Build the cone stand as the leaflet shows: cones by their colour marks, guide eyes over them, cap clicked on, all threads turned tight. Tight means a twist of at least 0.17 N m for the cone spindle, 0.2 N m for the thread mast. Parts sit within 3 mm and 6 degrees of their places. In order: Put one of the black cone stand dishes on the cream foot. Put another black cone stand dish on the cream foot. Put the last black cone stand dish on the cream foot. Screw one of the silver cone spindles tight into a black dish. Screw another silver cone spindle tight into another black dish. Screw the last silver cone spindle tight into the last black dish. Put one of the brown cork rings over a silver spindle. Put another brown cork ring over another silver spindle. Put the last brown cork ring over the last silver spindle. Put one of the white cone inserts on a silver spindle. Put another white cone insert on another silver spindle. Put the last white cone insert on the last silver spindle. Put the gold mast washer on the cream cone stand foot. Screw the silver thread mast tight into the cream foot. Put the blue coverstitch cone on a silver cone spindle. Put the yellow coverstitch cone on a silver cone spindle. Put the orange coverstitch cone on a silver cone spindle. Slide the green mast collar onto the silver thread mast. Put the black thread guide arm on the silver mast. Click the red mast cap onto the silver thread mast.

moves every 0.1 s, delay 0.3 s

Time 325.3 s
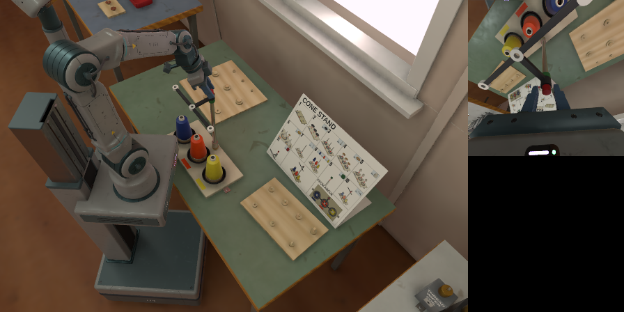C555 R482726472539592502496500600030e409639406

R500463500500500500539
R499464500
R499470500
R500478500
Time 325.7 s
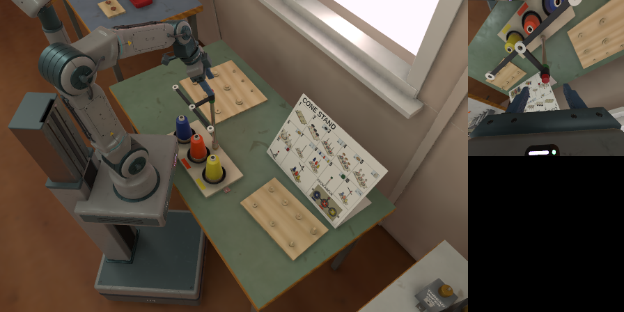C555 R482716472539592502496500600080e407639404

R501487500
hold
R500499500
hold
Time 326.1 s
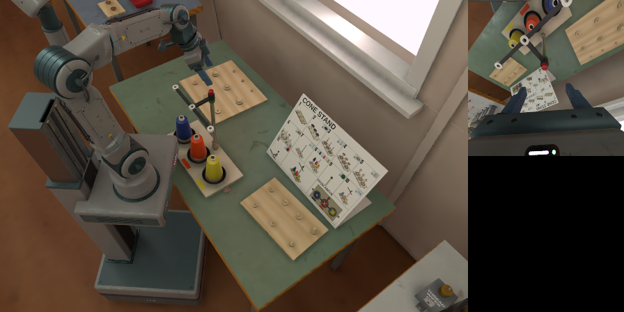C555 R482704472539592502496500600080e405639402

hold
hold
hold
hold
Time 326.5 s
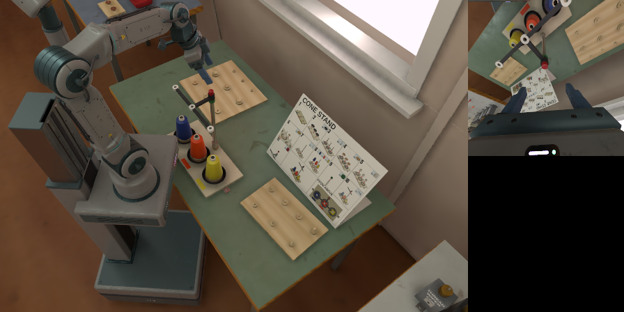C555 R482704472539592502496500600080e405639402

hold
hold
hold
hold
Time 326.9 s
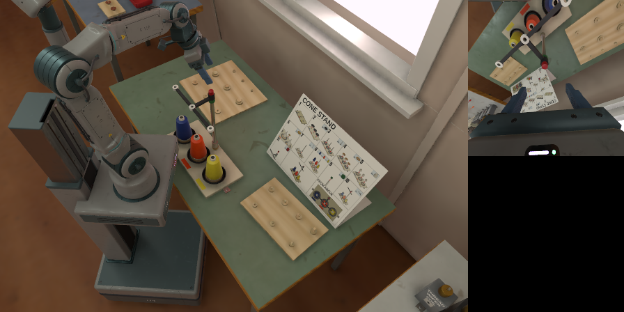C555 R482704473539592502496500600080e405639402

done
